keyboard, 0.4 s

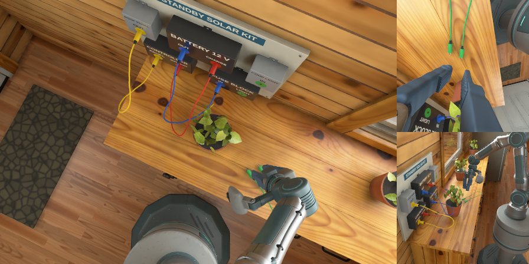R 183 1018 13, -22 95 23, -90 -10 -43, 24. Base. Camera 1154, 0 99 14, 100 0 0

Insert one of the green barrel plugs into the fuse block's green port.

> d5 f66 s8 k1 q6 j8
